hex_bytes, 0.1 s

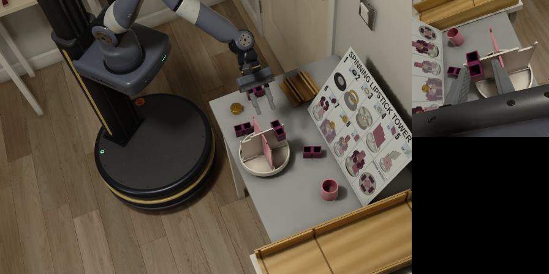R -33 1428 1003, 26 61 -75, -95 0 -32, 36. Base. Camera 1636, -13 83 53, 99 15 0

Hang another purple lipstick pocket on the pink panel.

7188977AC7D67E882FABD800800800
